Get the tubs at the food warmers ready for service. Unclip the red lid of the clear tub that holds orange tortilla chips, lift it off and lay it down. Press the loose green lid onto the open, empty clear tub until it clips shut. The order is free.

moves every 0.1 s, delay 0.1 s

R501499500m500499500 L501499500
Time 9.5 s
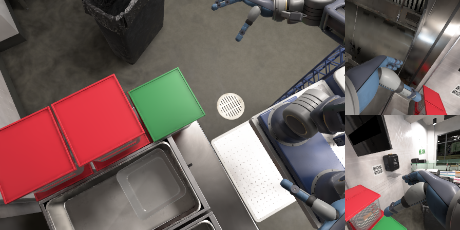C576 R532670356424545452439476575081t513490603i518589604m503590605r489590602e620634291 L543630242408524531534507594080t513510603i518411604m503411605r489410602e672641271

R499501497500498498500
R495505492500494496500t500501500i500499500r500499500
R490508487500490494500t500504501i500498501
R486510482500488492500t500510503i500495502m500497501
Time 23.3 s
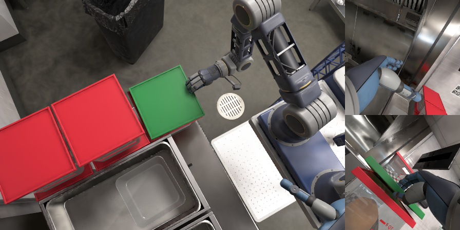C576 R516762343427556460451417473011t514527604i521550605m504551605r489549602e555677373 L542630242408524531534507594080t513510603i518411604m503411605r489410602e672641271

R507468504497500504500
R507467503498500504500e523476496
R507469502498500505500m499492497r501494498e525479498
R505481502e515489499
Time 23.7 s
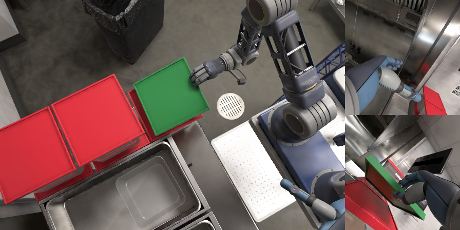C576 R518748344424550459456413476008t514528603i521549604m505549604r489549602e563667370 L542630242408524531534507594080t513510603i518411604m503411605r489410602e672641271

R502493501
hold
hold
R505497494500495500500
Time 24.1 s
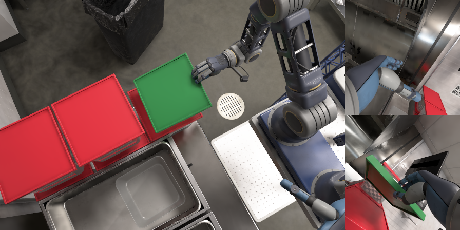C576 R519743345423548458458412477008t514528603i521549604m503548604r489548602e567664370 L542630242408524531534507594080t513510603i518411604m503411605r489410602e672641271

R509494488500491498500i496481491
R512493483501488497500
R514493479501485497500
R515494476501483497500
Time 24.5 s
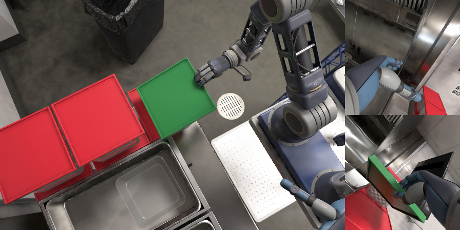C576 R522741340429550450459413472008t514529603i517550605m503548604r489547602e567661367 L542630242408524531534507594080t513510603i518411604m503411605r489410602e672641271

R514495474500482498500
R511496470499482499500
R507498466498482499500t501532482i500479490r501496498
R500498460497483501500
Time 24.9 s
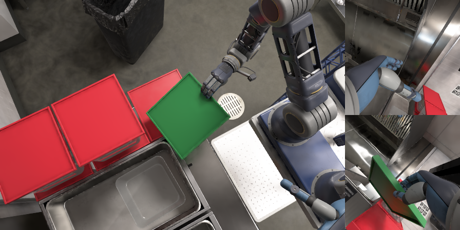C576 R528740328447552434465415461008t515529603i516551605m503548604r490546601e565658363 L542630242408524531534507594080t513510603i518411604m503411605r489410602e672641271

R493498454496486502500
R487497452496490502500
R483496453497493503500
R479495455497497503500
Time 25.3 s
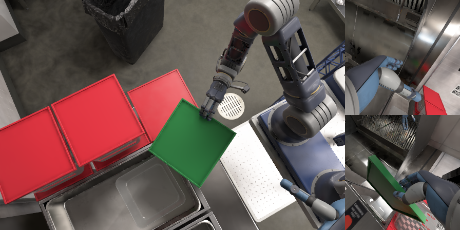C576 R526739308461548421474412459008t515529603i520550605m503548604r490547602e556660357 L542630242408524531534507594080t513510603i518411604m503411605r489410602e672641271

R477495456497500503500
R476495456497502502500
R474495457498504502500
R473495458499506502500
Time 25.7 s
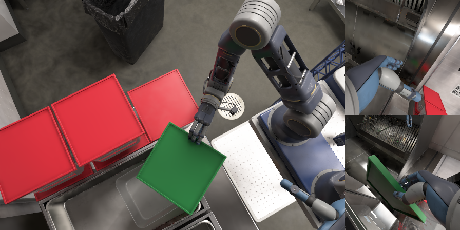C576 R516737288461543419479410462008t515529603i520550605m503548604r490547602e547661349 L542630242408524531534507594080t513510603i518411604m503411605r489410602e672641271

R473496458499509502500t500533482i497479489
R473499458500512501500
R474501460501515500500
R478505467502517500500
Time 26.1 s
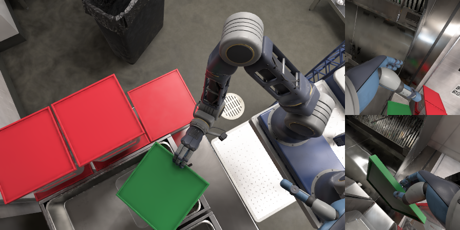C576 R503736269451542423476409466008t514529603i517550605m503548604r490547602e539664338 L542630242408524531534507594080t513510603i518411604m503411605r489410602e672641271

R483508475502517499500
R489510484503516498500
R495511490503514498500
R499509495502511499500
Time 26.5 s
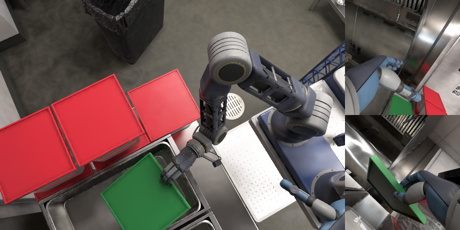C576 R495740258435545439466411470008t513529603i517550604m503548604r490547602e532668328 L542630242408524531534507594080t513510603i518411604m503411605r489410602e672641271

R500507498502508499500
R501504500
R501501501500502500500
hold
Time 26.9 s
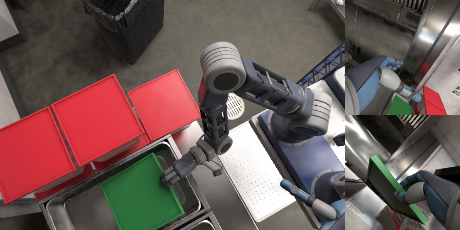C576 R494744257429548448461412471008t513529603i517550604m503548604r490547602e528671324 L542630242408524531534507594080t513510603i518411604m503411605r489410602e672641271

R502498500500500500500
R502498500
R501501501
R500511502501499499500
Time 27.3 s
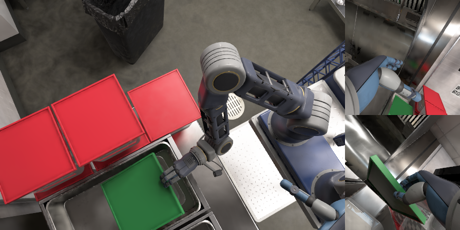C576 R494743257429549449461413472008t513529603i516550604m503548604r490547602e529671324 L542630242408524531534507594080t513510603i518411604m503411605r489410602e672641271

R499521503502499498500
R499525503502499497500
R499525503502499497500t500532482i500479490
R499524503503499496500
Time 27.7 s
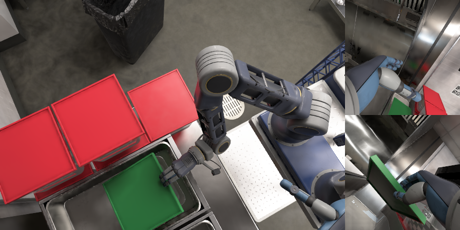C576 R493752258431552449458415469008t513529603i516550604m503548604r490547602e525677324 L542630242408524531534507594080t513510603i518411604m503411605r489410602e672641271

R499523503504499495500
R500520502505500493500
R501518501507500491500
R501516500508500490500i499481491
